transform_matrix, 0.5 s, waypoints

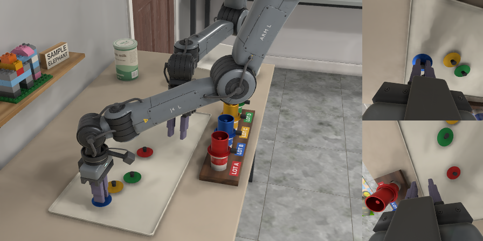R 283 58 123, 9 16 -98, 86 -51 0, 30. L 511 239 59, 0 0 -100, -39 -92 0, 13. Base. Camera 397 1133 830, -10 -85 -52, -99 12 -1
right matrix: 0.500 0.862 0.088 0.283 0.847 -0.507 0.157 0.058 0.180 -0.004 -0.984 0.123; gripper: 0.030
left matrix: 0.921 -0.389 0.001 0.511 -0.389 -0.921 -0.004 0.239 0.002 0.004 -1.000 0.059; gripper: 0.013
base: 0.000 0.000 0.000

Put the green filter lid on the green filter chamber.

right matrix: 0.577 0.789 0.212 0.419 0.743 -0.614 0.265 0.100 0.339 0.005 -0.941 0.061
left matrix: 0.921 -0.389 0.000 0.511 -0.389 -0.921 -0.004 0.240 0.002 0.004 -1.000 0.059; gripper: 0.009
